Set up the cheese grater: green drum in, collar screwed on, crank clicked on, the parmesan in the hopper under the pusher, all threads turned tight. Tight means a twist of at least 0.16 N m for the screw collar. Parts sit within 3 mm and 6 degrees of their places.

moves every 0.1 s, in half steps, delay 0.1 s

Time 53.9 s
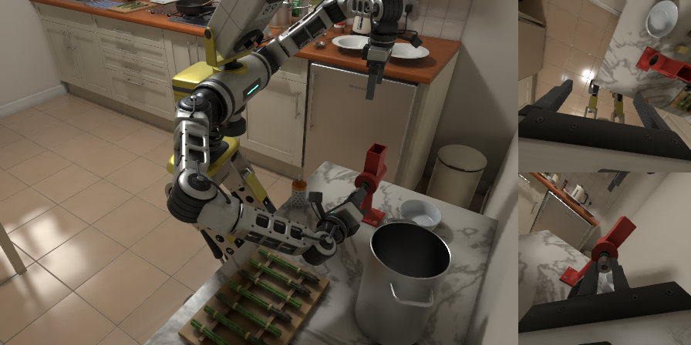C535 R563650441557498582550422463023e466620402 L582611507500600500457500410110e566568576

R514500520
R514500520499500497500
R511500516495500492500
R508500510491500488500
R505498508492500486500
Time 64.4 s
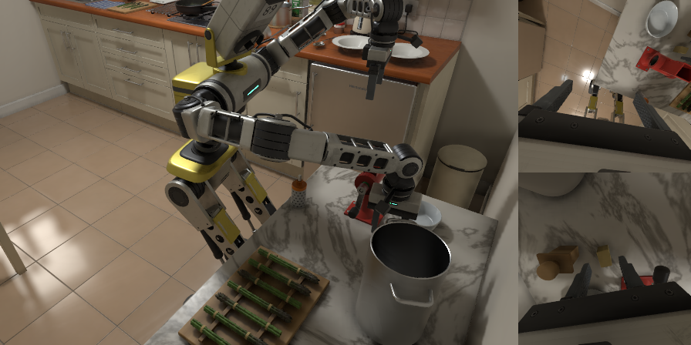C535 R578671424500600500410500543050e508600423 L582611507500600500456500410110e566569576

R500522500
R500510500
R500504500
hold
R500500500500500500470
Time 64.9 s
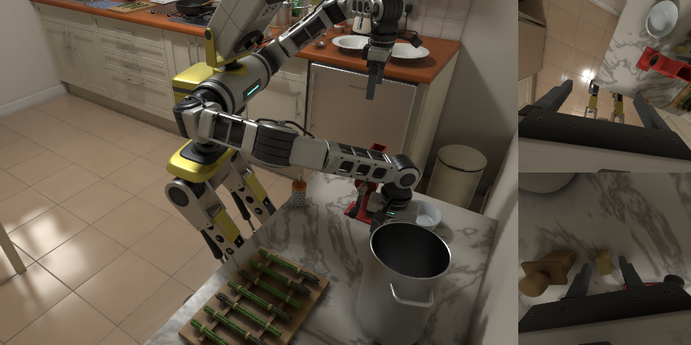C535 R578677424500600500410500543050e509603423 L582611507500600500456500410110e566569576

hold
hold
hold
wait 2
R500484500
R500462500
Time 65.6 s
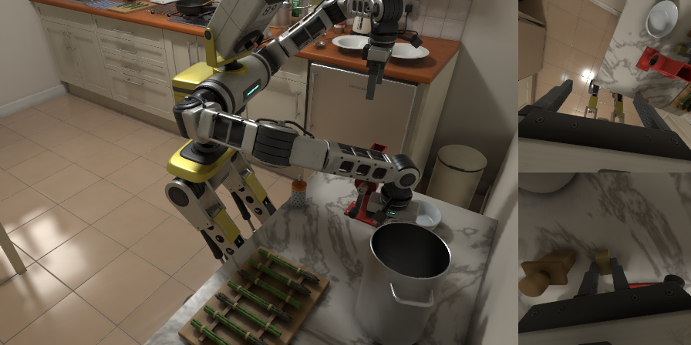C535 R578677424500600500410500543023e509603423 L582611507500600500456500410110e566569576

R500430500
R501406503
R498392508e489446510
R497388512e491444515
R496388519
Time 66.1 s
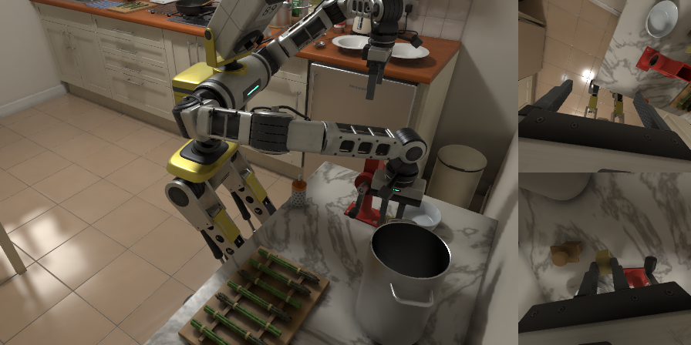C535 R578657424500600500410500543023e506593423 L582611507500600500457500410110e566569576

R496390526500504500500
R494394534500510500500
R492396542500512500500
R492404553500514500500
R490412564500514500500
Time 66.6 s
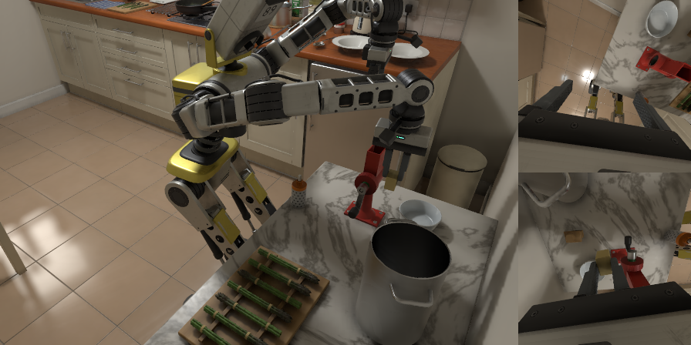C535 R577628432501600500413501548023e505580429 L582611507500600500456500410110e565569576

R488422574502514501500
R486434578502512501500e498458538
R487466569500508500500
R489500554
R496524530
